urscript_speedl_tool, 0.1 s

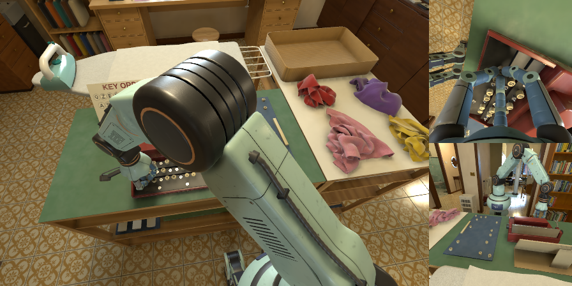R -243 639 275, 0 100 0, -2 0 100, 8, tips 0 -12 147, 10 6 146, -11 6 147. Base. Head -8 56. Camera 1515, 0 83 56, 100 0 0

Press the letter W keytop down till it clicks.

speedl(in_tool([-0.002, -0.001, 0.005, 0.00, 0.01, -0.07]), a=5)
rq_move(236)
set_thumb([0.000, 0.000, 0.000])
set_index([0.000, 0.000, 0.000])
set_middle([0.000, 0.000, 0.000])
set_base([0.000, 0.000, 0.00])
set_head([0.00, 0.00])
